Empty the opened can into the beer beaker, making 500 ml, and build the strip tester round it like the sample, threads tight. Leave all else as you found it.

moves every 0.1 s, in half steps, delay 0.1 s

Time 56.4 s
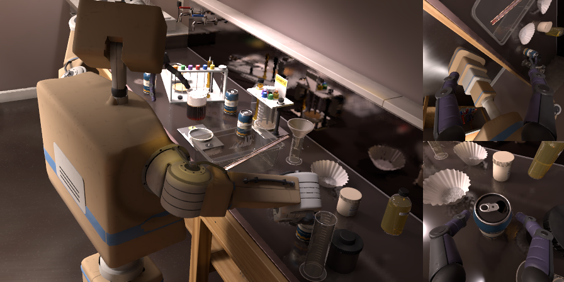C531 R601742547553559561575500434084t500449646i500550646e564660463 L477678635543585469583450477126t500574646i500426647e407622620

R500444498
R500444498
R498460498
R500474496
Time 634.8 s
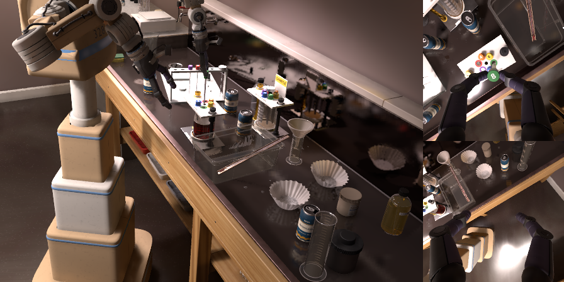C531 R483645557555582512494518402084t500449646i500550646e399605529 L509682698521598498488500401016t500517645i500484646e470594744

hold
hold
hold
L497500503
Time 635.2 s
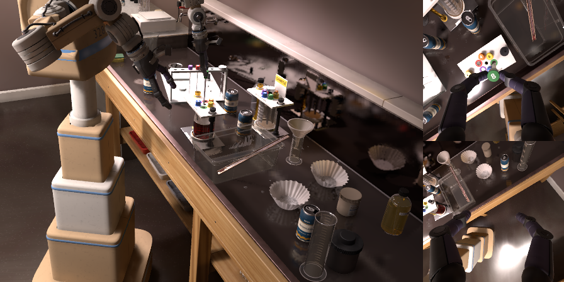C531 R483645557555582512494519402084t500449646i500550646e399605529 L509682699521598498488500401016t500517645i500484646e470594744

L497504503
L497510503
L496514505
L496524505
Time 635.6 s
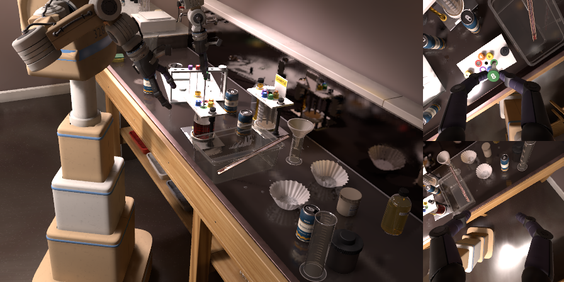C531 R483645557555582512494519402084t500449646i500550646e399605529 L509684699521598498488500401016t500517645i500484646e470595744

L497536503
L499560502
L499582502
L499590502
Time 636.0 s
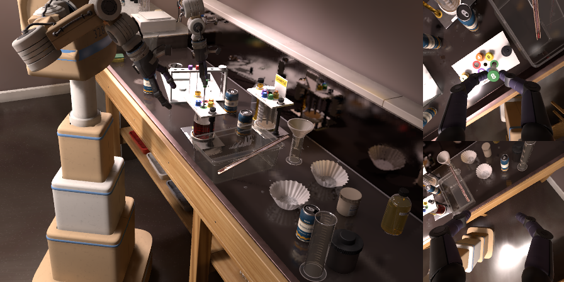C531 R483645557555582512494518402084t500449646i500550646e399605529 L509698699520598498489500401016t500517645i500484646e472604743

L497586501
L497566501
L497542503
L497522503
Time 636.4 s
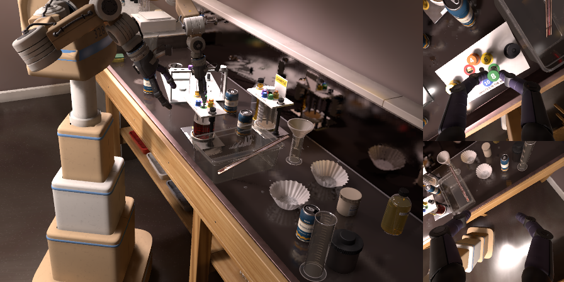C531 R483645557555582512494518402084t500449646i500550646e399605529 L509712699520598498488500401016t500517645i500484646e472614740

L497512503
hold
hold
hold
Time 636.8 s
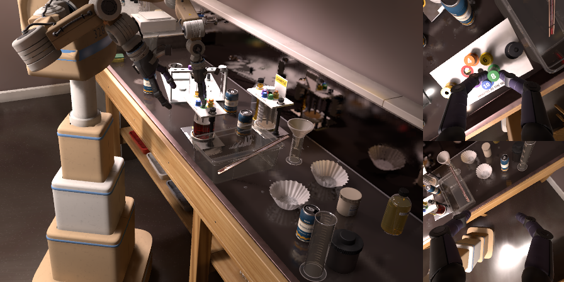C531 R483645557556582512494518402084t500449646i500550646e399605529 L509714699521598498488500401016t500517645i500484646e472615740

hold
L498498504
L498500504
L497504501
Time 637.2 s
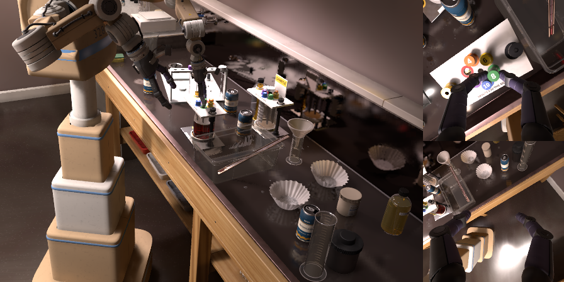C531 R483645557555582512494519402084t500449646i500550646e399605529 L509714699521598498488500401016t500517645i500484646e472615740

L497508501
L497510501
L498512504
L498512504
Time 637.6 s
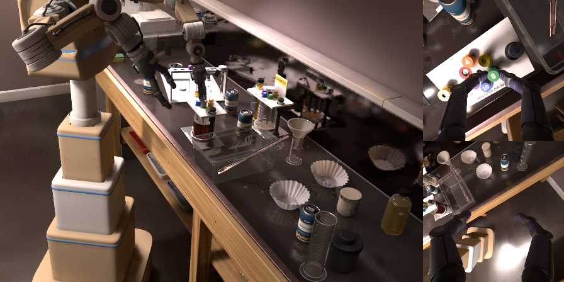C531 R483645557555582512494518402084t500449646i500550646e399605529 L510717698521598498488500401016t500517645i500484646e472617739

L497510503
L497506503
L498502504
hold
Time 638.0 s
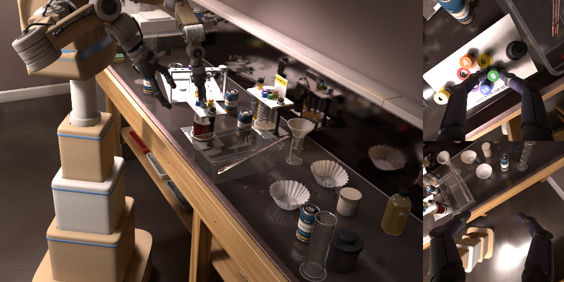C531 R483645557555582512494518402084t500449646i500550646e399605529 L509719698521598498488500401016t500517645i500484646e472619739

hold
L497498503t500488495i500519492
Lt500496499i500507498
Lt500501500i500499500
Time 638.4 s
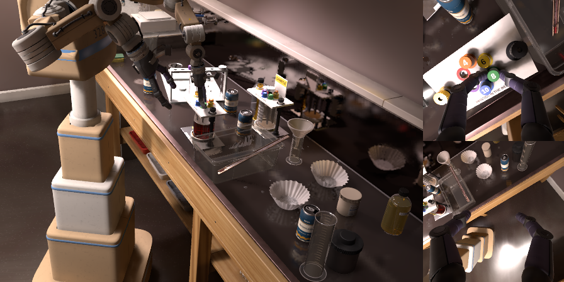C531 R483645557555582512494518402084t500449646i500550646e399605529 L509719698521598498488500401016t500517645i500484646e472619739

Lt500503500i500497500
Lt500505500i500495500
Lt500506500i500494500
Lt500504500
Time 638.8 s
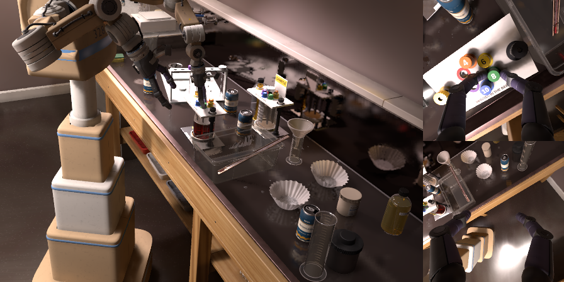C531 R483645557555582512494518402084t500449646i500550646e399605529 L510719699521598498488500401024t500521646i500480646e472619739

hold
L497496501
L497484501
L497470503
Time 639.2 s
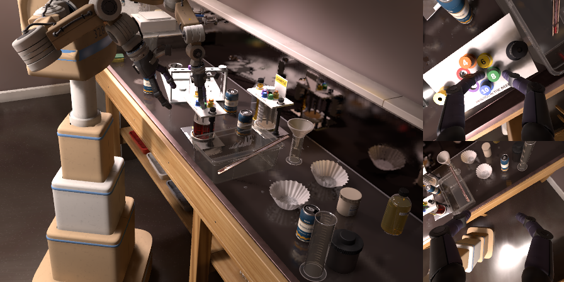C531 R483645557555582512494518402084t500449646i500550646e399605529 L509719698521598498488500401031t500524645i500477646e472619739

L498464504
L498468504
L497478503
hold
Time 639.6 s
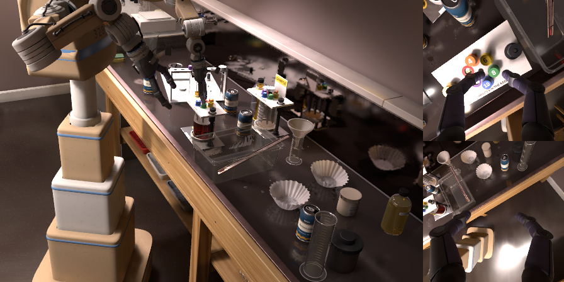C531 R483645557556582512494518402084t500449646i500550646e399605529 L510713699521598497488500401031t500524645i500476646e472615740

hold
hold
L495488507500502500500t500502500i500498500
L496476514499506502500
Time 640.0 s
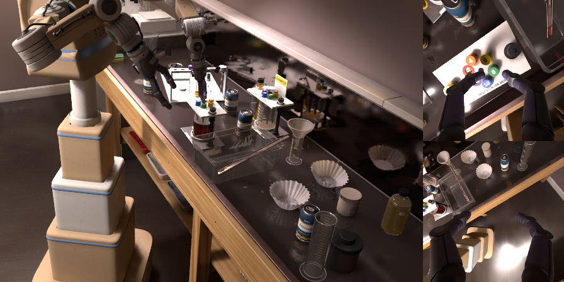C531 R483645557555582512494519402084t500449646i500550646e399605529 L509712699521598498488500401031t500524645i500476646e472614740

L505466533498510504500i500499500
L513464554498514505500
L522474569499512506500
L526488570
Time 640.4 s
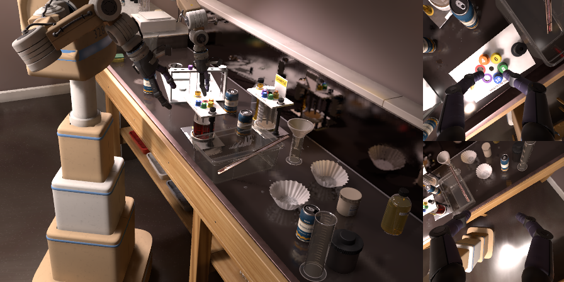C531 R483645557556582512494519402084t500449646i500550646e399605529 L511706706518598495480499402034t500526646i500475647e472609747

L520496555500504500500
L511498535500502500500
L503498519
hold
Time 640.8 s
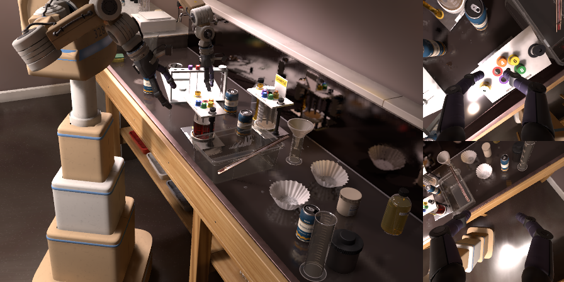C531 R483645557555582512494519402084t500449646i500550646e399605529 L516705716516599495478498402034t500526645i500475647e471608754

hold
hold
hold
B498506502
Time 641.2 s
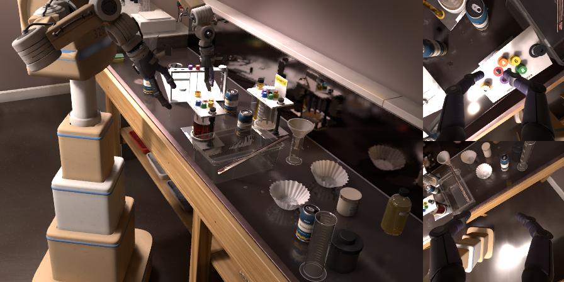C531 R483645557555582512494519402084t500449646i500550646e399605529 L516705716516599495478499402034t500526645i500475647e471608754

B494517507
B490528511
B486538515
B483546518
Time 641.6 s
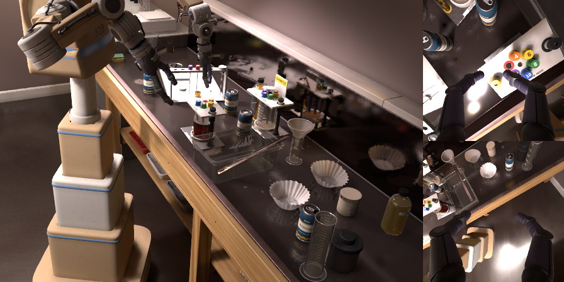C531 R483645567555582514497519402084t500449646i500550646e400605536 L512705728516599496481499402034t500526645i500475647e467608763

B481550520
B480552521
B480552521
B482547519
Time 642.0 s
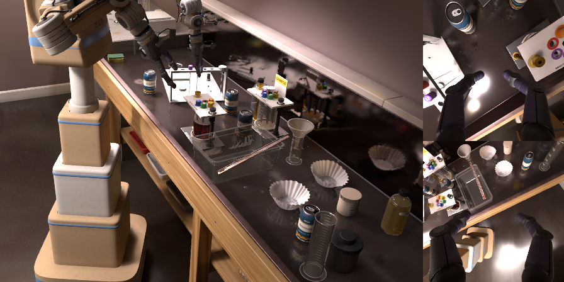C531 R482645596554582517503518402084t500449646i500550646e402605558 L502705758517599496487499401034t500526645i500475647e456608788

B485540516
B488531512
B492522508
L499496495
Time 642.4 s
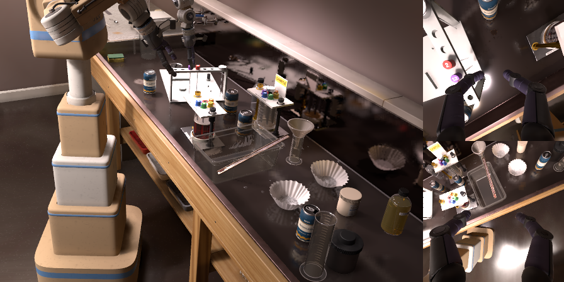C531 R480645617553582519507518402084t500449646i500550646e402605576 L493706779517599497491498400034t500526645i500475647e445608808

hold
hold
hold
hold
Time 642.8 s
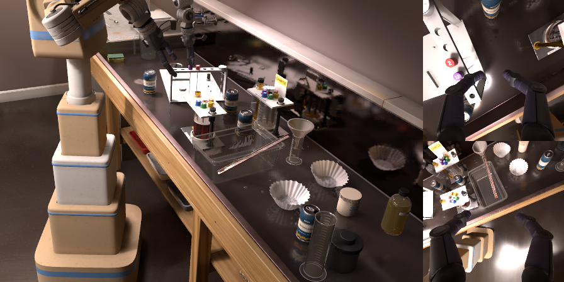C531 R481646617553582519507519402084t500449646i500550646e402606579 L493705779517599497491499400034t500526645i500475647e444608811

hold
hold
hold
hold
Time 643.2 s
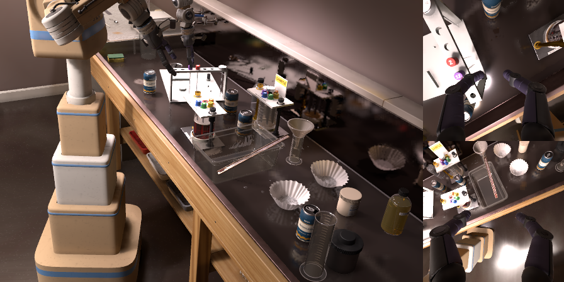C531 R480645618554582519507518402084t500449646i500550646e402605579 L493705780517599497491499400034t500526645i500475647e444608811

hold
hold
L502498520500502500500
L510498541
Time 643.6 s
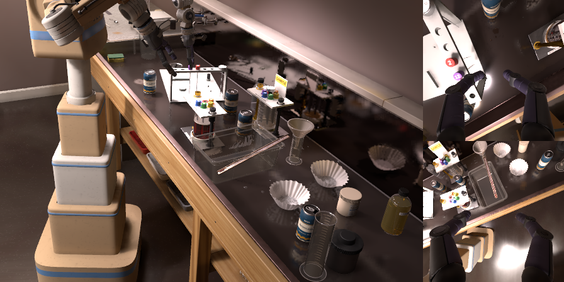C531 R481645617553582519507519402084t500449646i500550646e402605579 L493705780517599497491499400034t500526645i500475647e444608811

L518500574499504497500
L523502598500504496500
L521506601501504494500
L516512586501504494500
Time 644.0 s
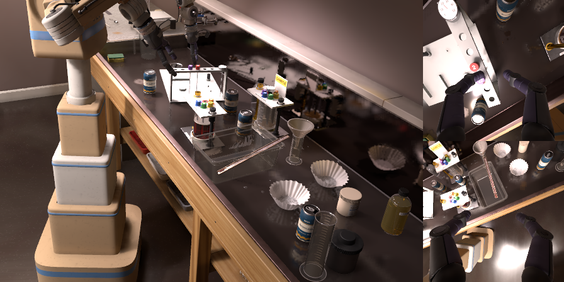C531 R481645618553582519507518402084t500449646i500550646e402605579 L498706799519598497488499401034t500526645i500475647e441609819

L506518552
L501520517
L499516502
L497510498
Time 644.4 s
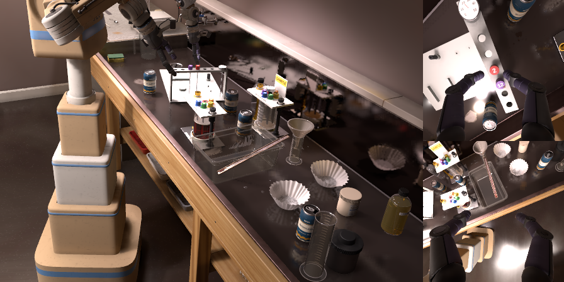C531 R480645618553582519507518402084t500449646i500550646e401605579 L500710805520598497487500401034t500526645i500475647e440611821

hold
L496498502
hold
hold
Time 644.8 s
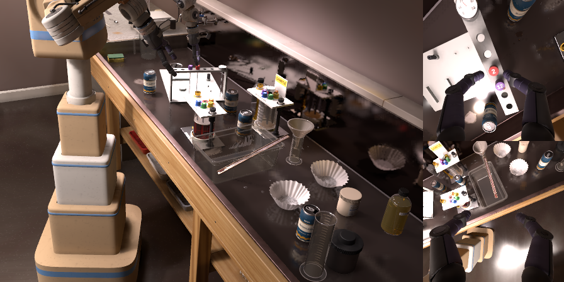C531 R480645618553582519507518402084t500449646i500550646e402605579 L500711805520598497487500401034t500526645i500475647e440612820

L496502502
L496506502
L498514503
L498520503
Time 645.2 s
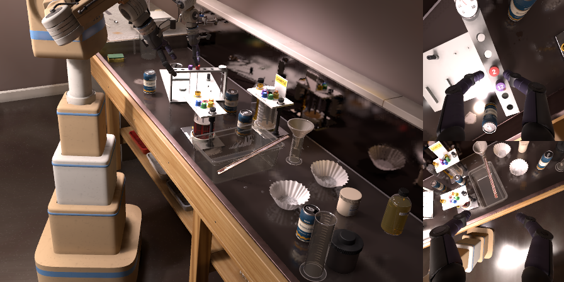C531 R480645618553582519507518402084t500449646i500550646e401605579 L500713805521598497487500401034t500526645i500475647e440613820

L496522502
L497518501
L497512501
hold
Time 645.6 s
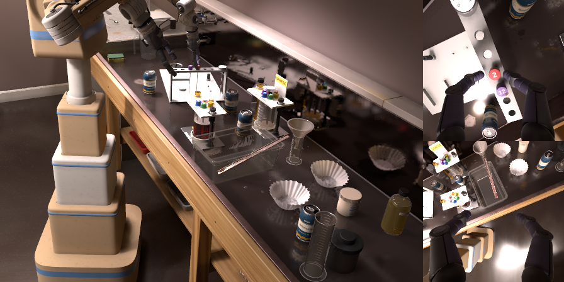C531 R481645618553582519507518402084t500449646i500550646e401605579 L500718805520598497487500401034t500526645i500475647e441617819

hold
hold
L496498502t500496500i500505500
hold
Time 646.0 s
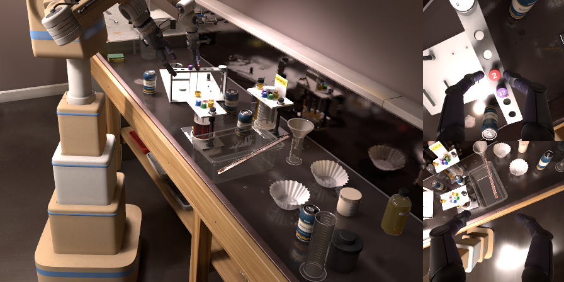C531 R480645618553582519507518402084t500449646i500550646e401605579 L500718805520598497487500401033t500525645i500476647e441617819

Li500505500
Lt500496501i500505500
Li500505500
Lt500496500i500505500
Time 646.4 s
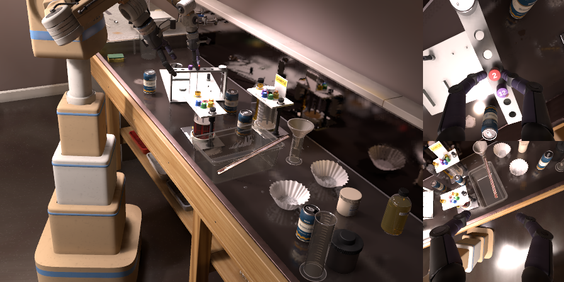C531 R481645618553582519507518402084t500449646i500550646e401605579 L500718805520598497487500401023t500521646i500481647e440617819

Lt500499500i500505500
Li500502500
Lt500493498i500509497
Lt500486495i500518492
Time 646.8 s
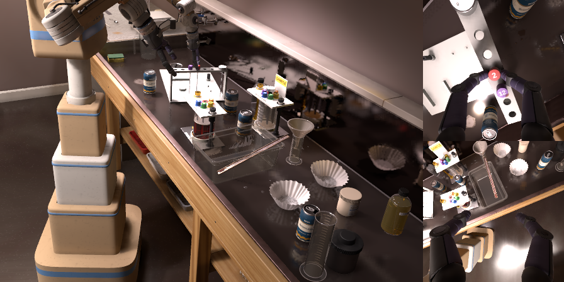C531 R480645618553582519507518402084t500449646i500550646e402605579 L500718805520598497487500401020t500520646i500484647e440617819

Lt500481492i500525488
hold
Lt500482493i500525488
L497494501
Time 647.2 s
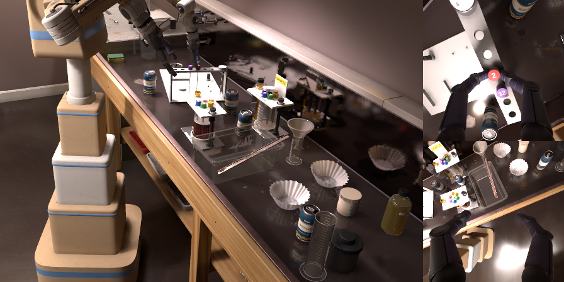C531 R481645618553582519507518402084t500449646i500550646e402605579 L500718805520598497487500401016t500518646i500485646e441617819

L497478501
L496456502
L496434502
L495418501
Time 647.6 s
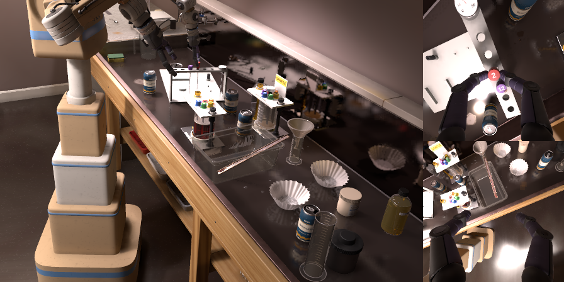C531 R481645618553582519507518402084t500449646i500550646e401605579 L500712805521598497487500401016t500517646i500485646e440614820

L496412502500500500500
L497406501
L497406501
L496408500
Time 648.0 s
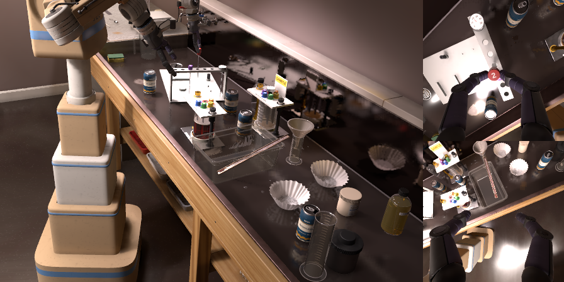C531 R480645618553582519507518402084t500449646i500550646e401605579 L500693805521598497487500401016t500517646i500485646e438602824

L495402492500492500500
L491398476500478500500
L483416447499476502500
L474452415499484502500
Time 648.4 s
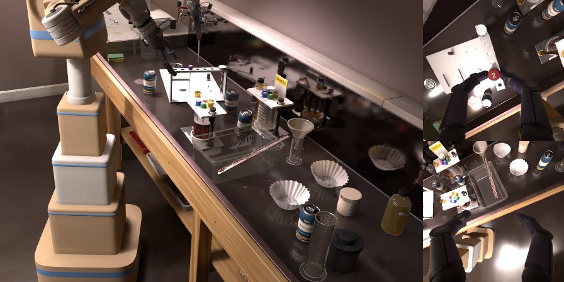C531 R480645618553582519507518402084t500449646i500550646e402605579 L499673802522598499497500400016t500517646i500485646e435591824

L475482410502492501500
L481494430
L488498465499498502500
L492500486
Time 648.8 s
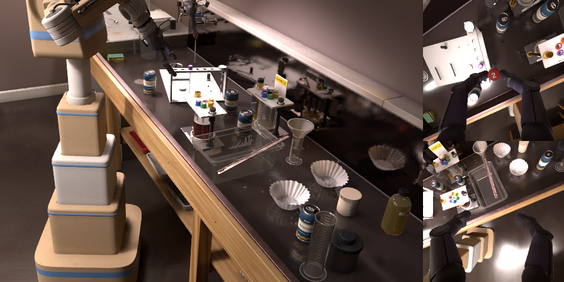C531 R481645617553582519507519402084t500449646i500550646e402605579 L495669785521598501502501400016t500517646i500485646e437586816

hold
hold
hold
B502497499
